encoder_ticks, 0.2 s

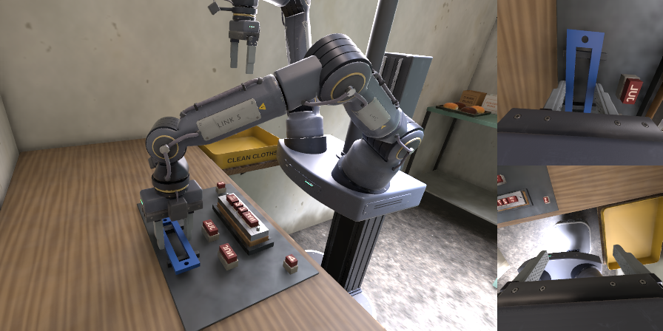R joints -31 5 1 92 -17 93 33, 351 -134 1203, 0 0 -100, 0 -100 0, 110. L joints 2 59 10 62 -31 65 -66, 619 188 891, 0 0 -100, -99 -11 0, 47. Torso joints 536. Camera 690 661 1295, -40 -81 -43, -91 41 7
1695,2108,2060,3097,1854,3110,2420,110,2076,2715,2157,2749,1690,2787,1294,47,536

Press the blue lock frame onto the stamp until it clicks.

1695,2108,2060,3097,1854,3110,2419,110,2076,2715,2157,2750,1690,2786,1294,37,536
